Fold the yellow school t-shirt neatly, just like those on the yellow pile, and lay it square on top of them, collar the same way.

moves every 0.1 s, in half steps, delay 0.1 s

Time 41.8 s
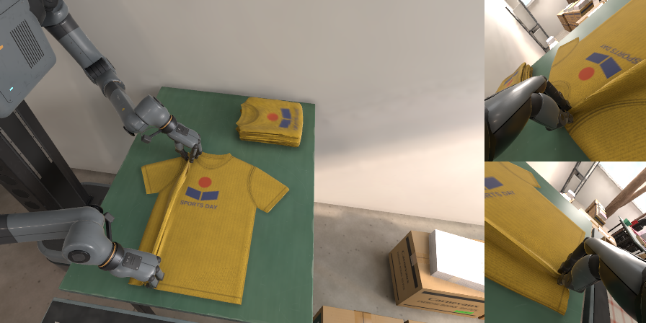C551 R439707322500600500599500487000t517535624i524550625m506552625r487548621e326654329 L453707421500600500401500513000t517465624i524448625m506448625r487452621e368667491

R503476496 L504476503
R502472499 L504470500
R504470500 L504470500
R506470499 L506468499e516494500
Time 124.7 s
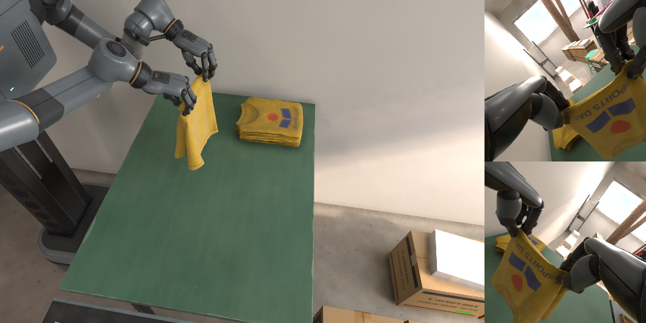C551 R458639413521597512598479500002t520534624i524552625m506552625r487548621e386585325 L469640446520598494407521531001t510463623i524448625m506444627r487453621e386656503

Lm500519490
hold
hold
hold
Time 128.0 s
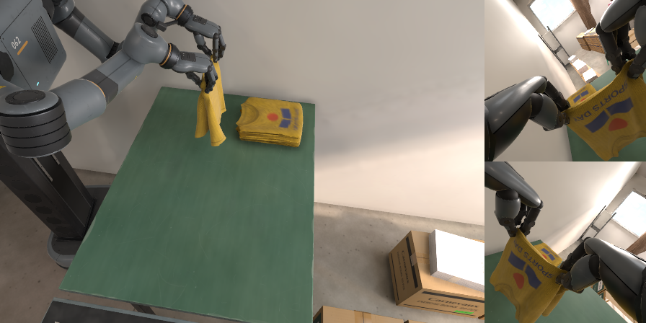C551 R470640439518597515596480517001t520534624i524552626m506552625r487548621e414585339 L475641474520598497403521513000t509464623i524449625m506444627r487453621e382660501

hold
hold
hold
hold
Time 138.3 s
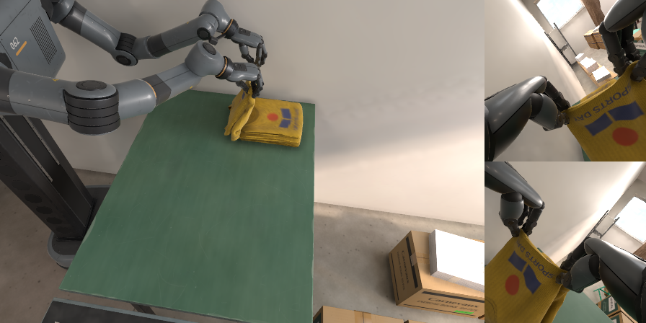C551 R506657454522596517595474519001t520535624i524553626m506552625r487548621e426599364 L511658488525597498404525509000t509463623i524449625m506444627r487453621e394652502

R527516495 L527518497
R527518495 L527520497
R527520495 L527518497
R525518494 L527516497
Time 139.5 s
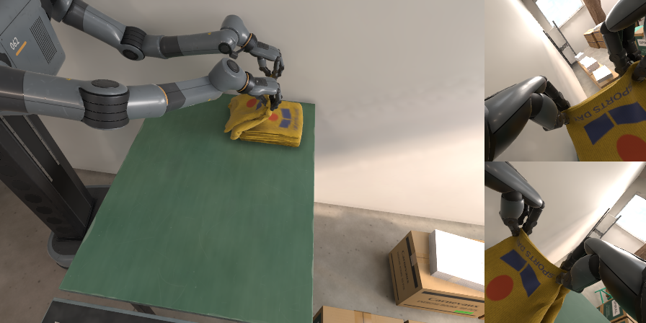C551 R521668452523596517595474519001t520535624i524553626m506552625r487548621e426606375 L526668486525597498404526509000t509463623i524449625m506444627r487453621e403643498

hold
hold
hold
hold
hold
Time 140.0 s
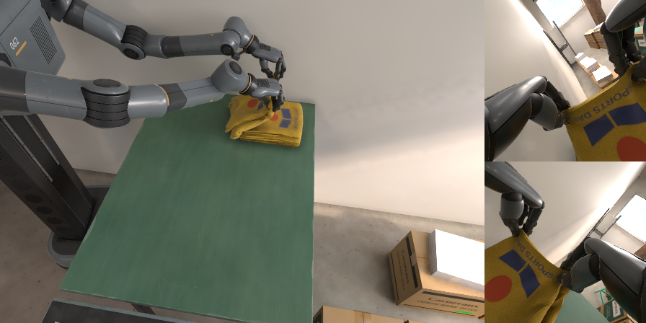C551 R523669451523596517595474519001t520535624i524553626m506552625r487548621e426607376 L528669486526597497404526509000t509463623i524449625m506444627r487453621e404642497

R500500498
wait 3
L500498500
R500498500e501502496 Le502508502
Re501504494 Le502516502
Re501508492 L500498502e504522503
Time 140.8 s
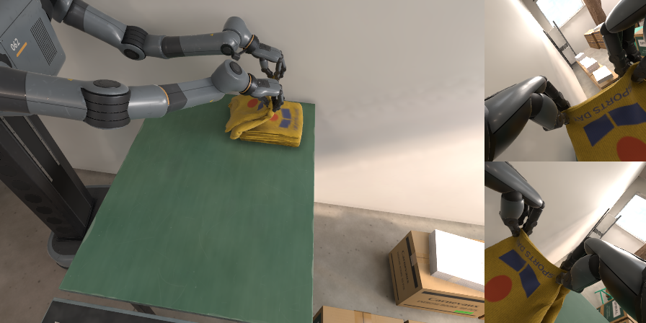C551 R523669451523596517595474519001t520535624i524553626m506552625r487548621e426607376 L528669486526597497404526509000t509463623i524449625m506444627r487453621e405643497

R500496498e501510492 Le506522503
Re502512490 Le506526503
Re501512492 Le506528503
Re501514492 L498498500e508530503
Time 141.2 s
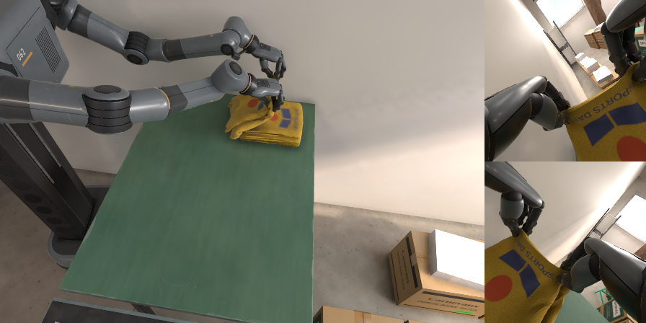C551 R523669451523596517595474519001t520535624i524553626m506552625r487548621e427609374 L528669486526597497404526509000t509463623i524449625m506444627r487453621e406648498

Re501516492 Le508530503
Re501516494 Le508530501
Re499516494 Le508526501
Re499514494 L500500502e508524501
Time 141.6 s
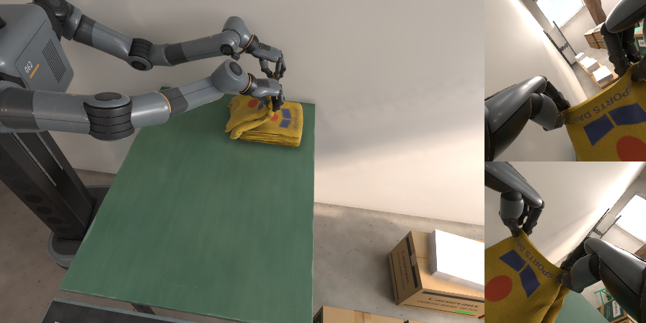C551 R523669451523596517595474519001t520535624i524553626m506552625r487548621e427613373 L528669486526597497404526509000t509463623i524449625m506444627r487453621e407654498

R498500500e499514496 L500500502e508520501
Re499512496 Le506518501
R500500500
Re500506498 L498500500e502508500
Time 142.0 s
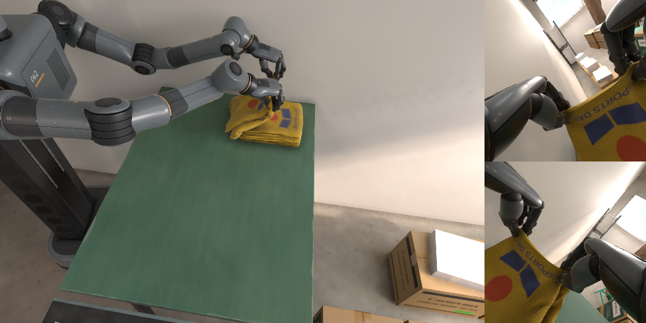C551 R523669451523596517595474519001t520535624i524553626m506552625r487548621e427616372 L528669486526597497404526509000t509463623i524449625m506444627r487453621e409659498

Le502506502
hold
hold
hold
hold
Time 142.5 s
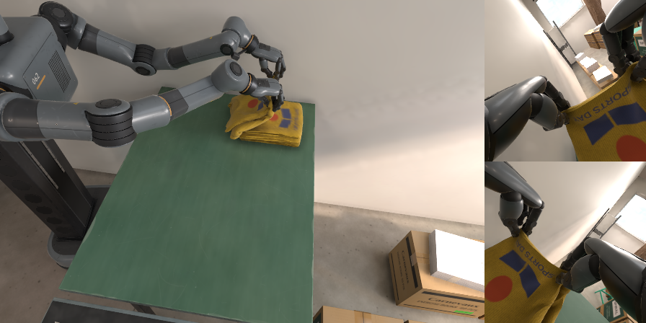C551 R523669451523596517595474519001t520535624i524553626m506552625r487548621e427617372 L528669486526597497404526509000t509463623i524449625m506444627r487453621e409660499

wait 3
L500498500
R498498498e498504498 Le504508499
Re499508496 Le506514499
Re498512498 Le508516501
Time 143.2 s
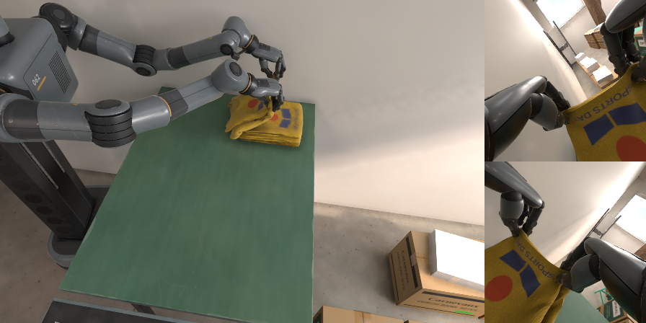C551 R523669451523596517595474519001t520535624i524553626m506552625r487548621e427617372 L528669486526597497404526509000t509463623i524449625m506444627r487453621e409661498

Re498512498 Le508516501
R500498500e498516498 Le508520501
Re498518498 Le510522502
Re498520498 Le510522500
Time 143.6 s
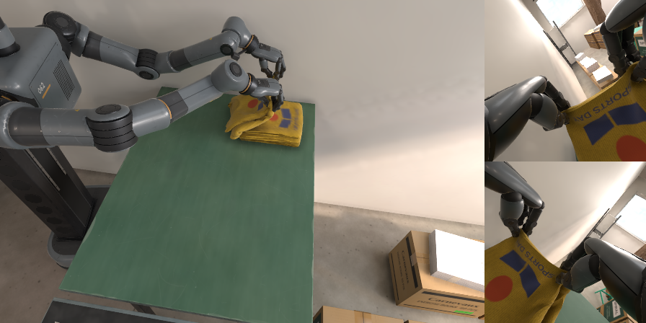C551 R523669451523596517595474519001t520535624i524553626m506552625r487548621e427620372 L528669486526597497404526509000t509463623i524449625m506444627r487453621e411665499

Re498520500 Le510520500
Re498518500 Le510520500
Re496520499 L498498502500502500500e510520500
R498500500e498518500 Le508518499
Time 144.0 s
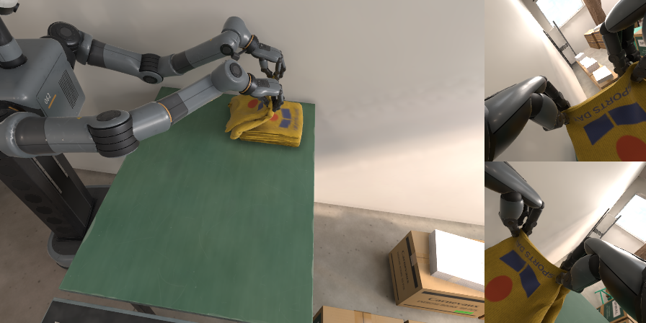C551 R523669451523596517595474519001t520535624i524553626m506552625r487548621e426625371 L528669486526597497404526509000t509463623i524449625m506444627r487453621e413669499

Re498516500 L500500500e508514499
Re498514500 Le506512501
R500500498
Re498506500 Le502506500
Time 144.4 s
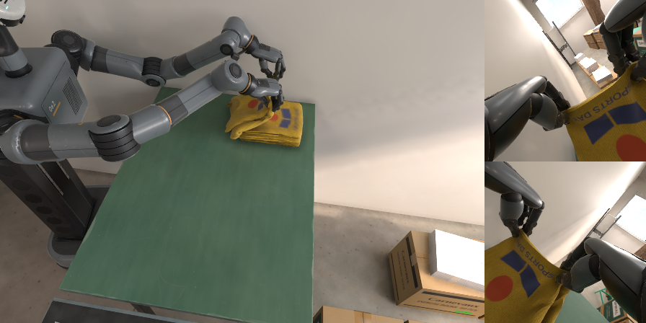C551 R523669451523596517595474519001t520535624i524553626m506552625r487548621e426628372 L528669486526597497404526509000t509463623i524449625m506444627r487453621e415673499

hold
hold
hold
hold
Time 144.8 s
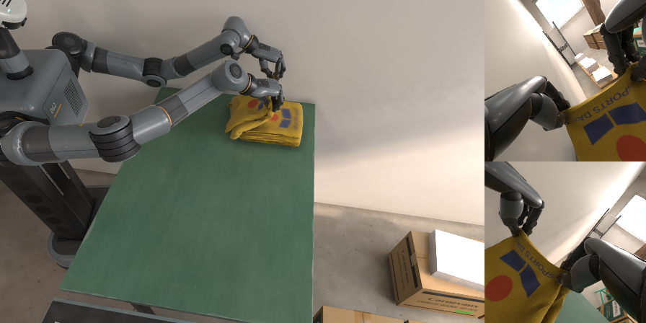C551 R523669451523596517595474519001t520535624i524553626m506552625r487548621e425629372 L528669486526597497404526509000t509463623i524449625m506444627r487453621e415673498

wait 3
Le498498510
Le497494526
L500498500e495490538
Le496484546
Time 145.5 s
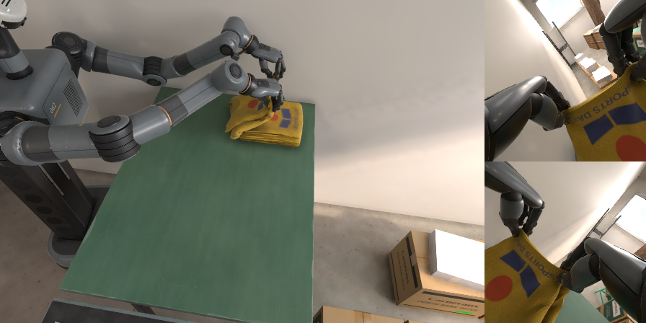C551 R523669451523596517595474519001t520535624i524553626m506552625r487548621e425629372 L528669486526597497404526509000t509463623i524449625m506444627r487453621e415673501

R502500498 L500502500e498486536
R506504499 L506506499e499490516
R511510498 L513510498
R515514497 L515512497
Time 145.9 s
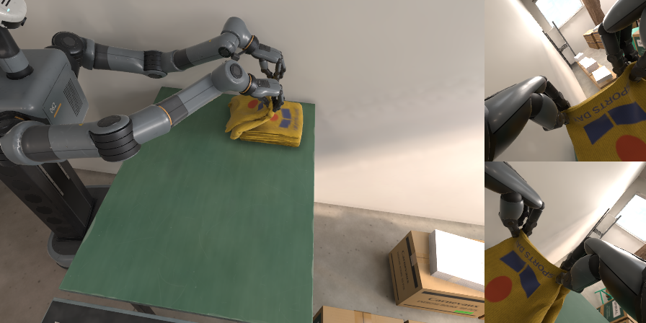C551 R523669451523596517595474519001t520535624i524553626m506552625r487548621e426629372 L528670486526597497404526509000t509463623i524450625m506443627r487453621e415670507

R517514497 L515512497
R517514497 L517512497
R517514497 L518514499
R519516497 L521516498
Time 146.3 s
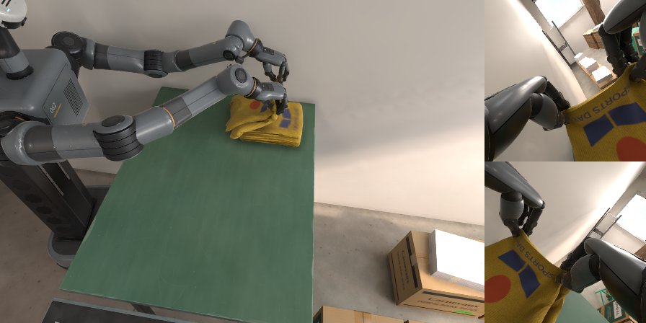C551 R527672451523596517595474519001t520535624i524553626m506552625r487548621e426632375 L532673485526597497404526509000t509463623i524450625m506443627r487453621e416668506

R521516496 L521516496
R521518496 L521518496
R521518496 L521518496
R521518496 L521518496
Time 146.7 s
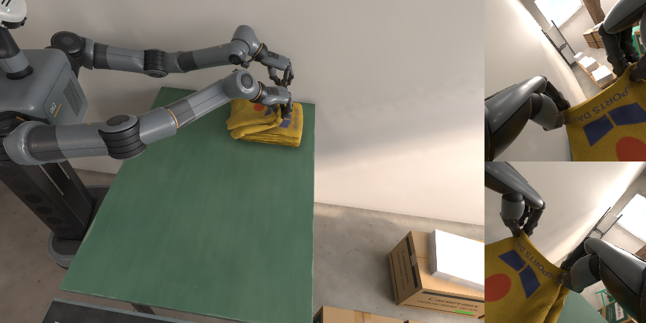C551 R531675450523596517595474519001t520535624i524553626m506552625r487548621e427635379 L536676485526597497404526509000t509463623i524450625m506443627r487453621e417666502

R521518496 L521520496
R521518496 L521518496
R521518496 L521518498t514457477
R521520496500500498500 L521518496500500498500
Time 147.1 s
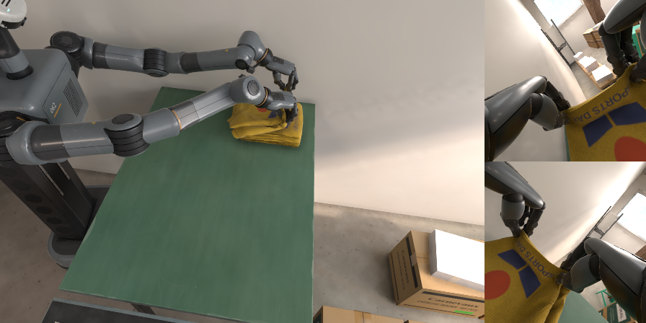C551 R535679449522596517595474519001t520535624i524553626m506552625r487548621e427638384 L540680484526597497404526509000t509463623i524450625m506443627r487453621e419662498

R521520496 L521520494
R519518495501500496500 L521520496501500496500
R519516497 L517522485499502496500e507472471
R517516497501500496500 L516524480498504498500e503460472
